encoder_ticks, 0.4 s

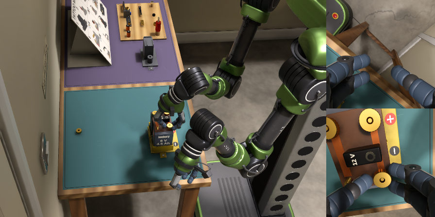R joints -46 18 117 -31 -106 -146, 441 79 128, -1 -1 -100, -100 8 1, 18, tips 0 -18 145, 12 17 147, -12 16 146. L joints 15 11 139 -17 -111 -167, 440 350 172, 0 0 -100, 77 64 0, 25, tips 0 21 145, 12 -21 147, -12 -20 147. Torso joints 589. Base. Camera 677 1080 1365, -14 -65 -75, -99 14 6
1520,2256,3378,1696,847,390,18,0,-18,145,12,17,147,-12,16,146,2221,2173,3627,1859,780,148,25,0,21,145,12,-21,147,-12,-20,147,589,0,0,2048

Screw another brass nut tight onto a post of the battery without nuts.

1551,2230,3420,1866,922,192,0,0,-15,145,12,13,146,-12,13,146,2222,2173,3627,1860,781,148,25,0,21,146,12,-20,147,-12,-20,147,589,0,0,2048
